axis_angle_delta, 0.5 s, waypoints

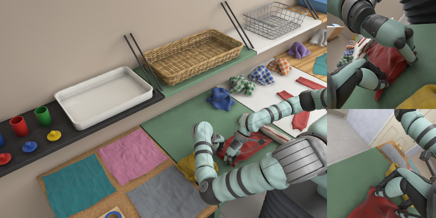R 366 109 15, 0 0 -100, 1 100 0, 0, tips 12 32 106, 17 43 106, 4 46 106. L 452 109 14, 0 0 -100, 0 100 0, 0, tips 13 -31 105, 20 -43 106, 4 -43 105. Base. Camera -146 796 1028, 64 -42 -65, -58 -81 -4

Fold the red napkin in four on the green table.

right position: -0.2 -0.6 2.3; rotation: 0.99 -0.14 -0.03 1.3; thumb: 0.4 2.5 -1.0; index: -0.1 -1.5 -0.6; middle: 0.0 -0.9 -0.4
left position: -0.1 -0.5 2.5; rotation: -0.30 0.58 -0.76 0.1; thumb: 0.2 -2.3 -1.0; index: -0.3 1.4 -0.6; middle: 0.0 0.7 -0.4
base: 0.0 0.0 0.0
